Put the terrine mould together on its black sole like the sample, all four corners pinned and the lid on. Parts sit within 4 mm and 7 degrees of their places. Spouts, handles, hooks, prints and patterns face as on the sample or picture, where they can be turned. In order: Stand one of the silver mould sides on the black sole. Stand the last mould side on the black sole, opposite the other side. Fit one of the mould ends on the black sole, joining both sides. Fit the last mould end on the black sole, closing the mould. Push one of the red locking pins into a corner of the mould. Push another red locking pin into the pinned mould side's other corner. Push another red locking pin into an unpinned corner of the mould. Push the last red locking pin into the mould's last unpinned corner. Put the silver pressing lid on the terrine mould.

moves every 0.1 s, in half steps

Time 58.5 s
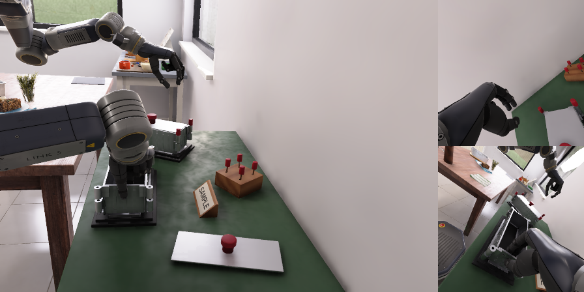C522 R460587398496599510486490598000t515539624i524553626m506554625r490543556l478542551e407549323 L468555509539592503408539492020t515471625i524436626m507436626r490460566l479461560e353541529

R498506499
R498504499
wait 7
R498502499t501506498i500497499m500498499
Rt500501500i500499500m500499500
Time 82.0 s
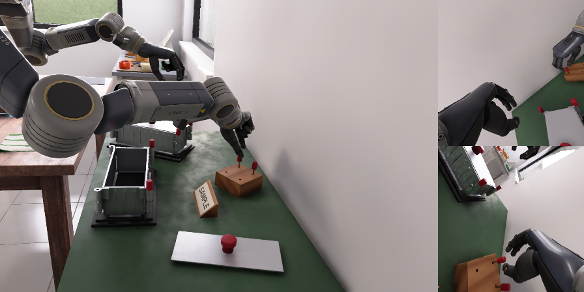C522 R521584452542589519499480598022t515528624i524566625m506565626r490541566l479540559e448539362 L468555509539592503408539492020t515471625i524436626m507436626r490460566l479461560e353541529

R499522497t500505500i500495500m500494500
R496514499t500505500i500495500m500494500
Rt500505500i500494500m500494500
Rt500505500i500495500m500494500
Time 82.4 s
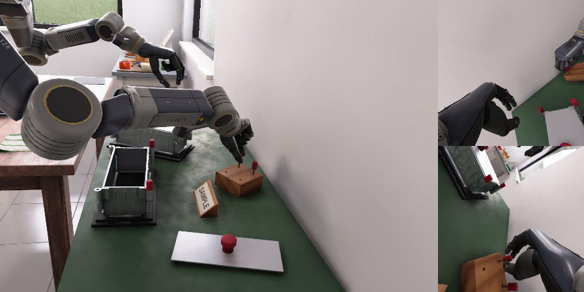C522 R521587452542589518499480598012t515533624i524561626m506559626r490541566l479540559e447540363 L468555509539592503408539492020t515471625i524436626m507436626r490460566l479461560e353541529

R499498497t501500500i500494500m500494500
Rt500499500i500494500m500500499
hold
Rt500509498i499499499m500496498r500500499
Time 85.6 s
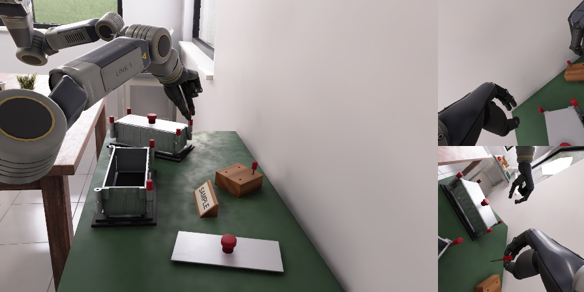C522 R483559449540590516500482598005t515535624i524555625m506555625r490543556l478542551e442540346 L468555509539592503408539492020t515471625i524436626m507436626r490460566l479461560e353541529

R399482494t500513496
R399486492497500503500
R399490494
R399494494499500504500
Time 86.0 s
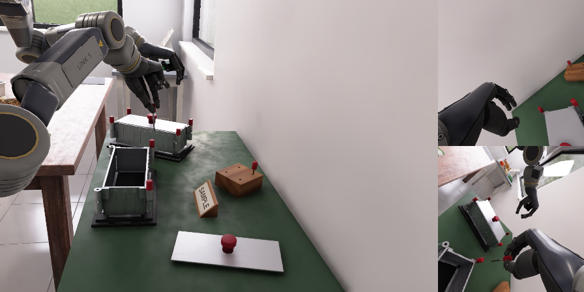C522 R464557448539591515501483599005t515535624i524555625m506555625r490543556l478542551e437545344 L468555509539592503408539492020t515471625i524436626m507436626r490460566l479461560e353541529

R401500492499500504500e477524505
R406510492497500503500e475524506
R420522492e467526504
R439530494499502502500e462526500
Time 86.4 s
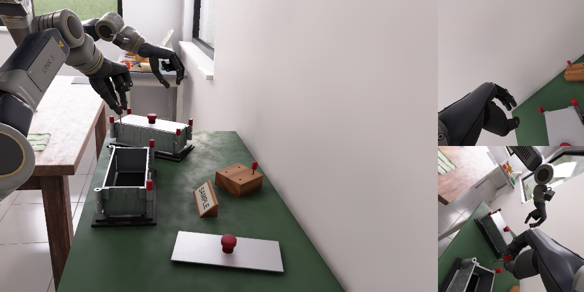C522 R444559447537592514501484599005t515535624i524555625m506555625r490543556l478542551e430551345 L468555509539592503408539492020t515471625i524436626m507436626r490460566l479461560e353541529

R459532497
R477530499
R490522499
R497514497
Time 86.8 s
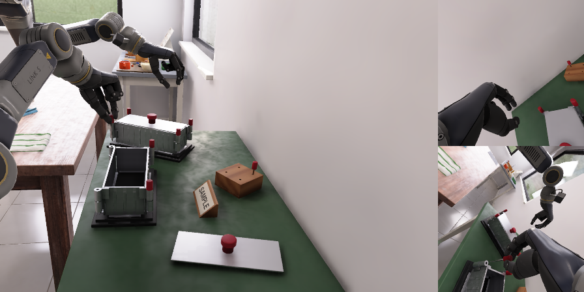C522 R438566446537592514502484599005t515535624i524555625m506555625r490543556l478542551e424554344 L468555509539592503408539492020t515471625i524436626m507436626r490460566l479461560e353541529

R499506497
hold
hold
R499502497497500501500
R499506497497500503500
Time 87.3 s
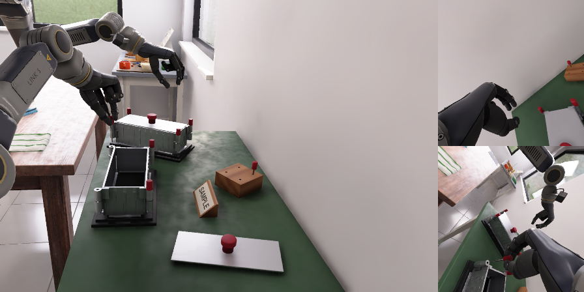C522 R438566446536592513502485599005t515535624i524555625m506555625r490543556l478542551e424554343 L468555509539592503408539492020t515471625i524436626m507436626r490460566l479461560e353541529

R499510497496500505500
R496514499
R496516499499500502500
R499520497
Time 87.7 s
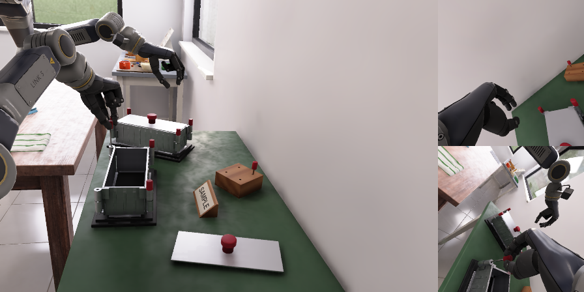C522 R438569446534593511503487599005t515535624i524555625m506555625r490543556l478542551e424555343 L468555509539592503408539492020t515471625i524436626m507436626r490460566l479461560e353541529

R499528497
R499536497
R499538497
R497536497
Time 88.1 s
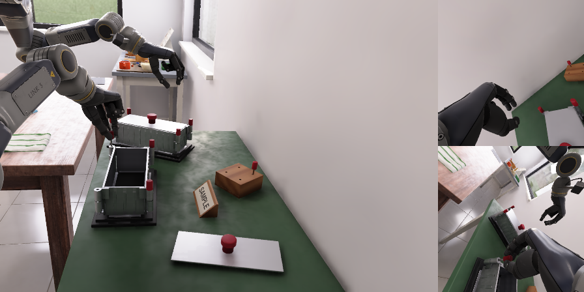C522 R438576446534593511503487599005t515535624i524555625m506555625r490543556l478542551e421555341 L468555509539592503408539492020t515471625i524436626m507436626r490460566l479461560e353541529

R496526499
R498516499
R499508497
R499502497
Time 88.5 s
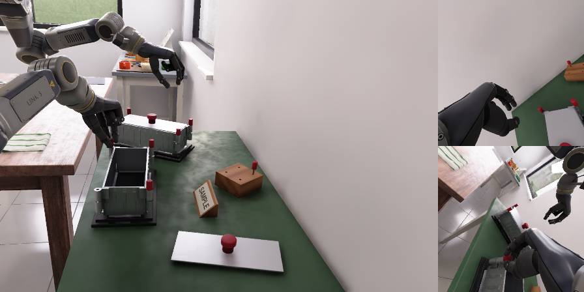C522 R438581446534593511503487599005t515535624i524555625m506555625r490543556l478542551e419555339 L468555509539592503408539492020t515471625i524436626m507436626r490460566l479461560e353541529

hold
hold
R499500497t500507498i499497499m500496498
R499502497t501500500i500499500m500499500
R498500499t500498500i500502500m500502500
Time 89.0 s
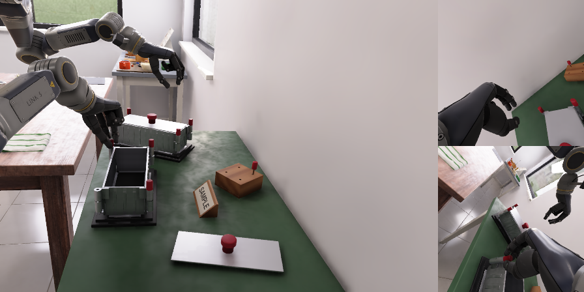C522 R438581446534593511503487599006t515534625i524556625m506555626r490543556l478542551e419555339 L468555509539592503408539492020t515471625i524436626m507436626r490460566l479461560e353541529

R498498499t500497500i500503500m500503500
R499492497t500497500i500504500m500504500
R499484497t500501500i500500499m500500499
R505468497t500495500i500506500m500508500r500499502l500499502
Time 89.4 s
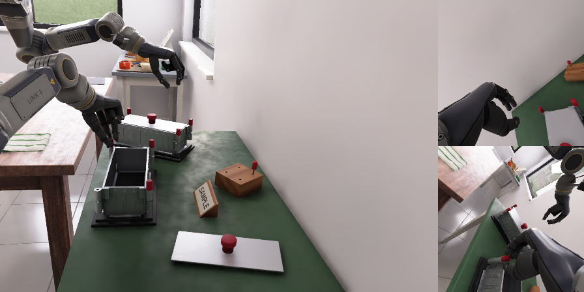C522 R438579446533594511503487599011t515532625i524558625m506558625r490543556l478542551e420555340 L468555509539592503408539492020t515471625i524436626m507436626r490460566l479461560e353541529

R513454498500502500500t500498500i500504500m500505500r500498506l500499503
R532446498501504503500t500496500i500507501m500507501r500499504l501497504
R552444496503506503500m500503500r500497504l501499505
R576450494506508502500r500498504
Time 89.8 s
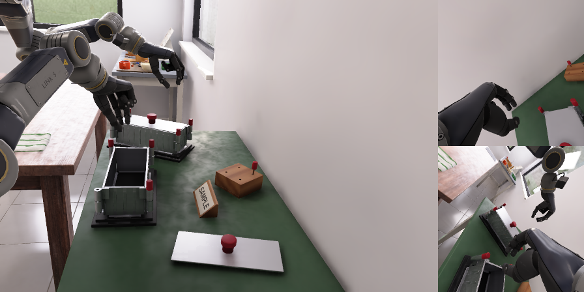C522 R447567446532594512506486599022t515528625i524565626m506565625r490540562l479539556e426553343 L468555509539592503408539492020t515471625i524436626m507436626r490460566l479461560e353541529

R591460492508508503500l500500503
R602472492508508503500
R606482493506510502500r500500502l500500501
R606492493506510502500l501500501
